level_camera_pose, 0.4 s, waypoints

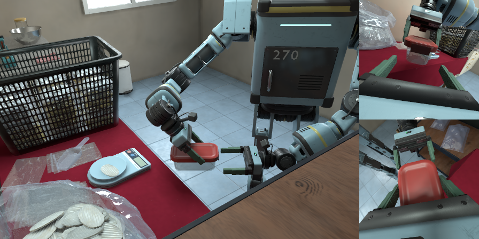R 43 631 860, 64 77 -4, -5 -1 -100, 97. L 132 673 860, -100 0 4, 4 0 100, 110. Camera 782, -2 50 87, 100 5 0
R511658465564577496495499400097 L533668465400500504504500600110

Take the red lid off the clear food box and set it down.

R525657465565576497497499400087
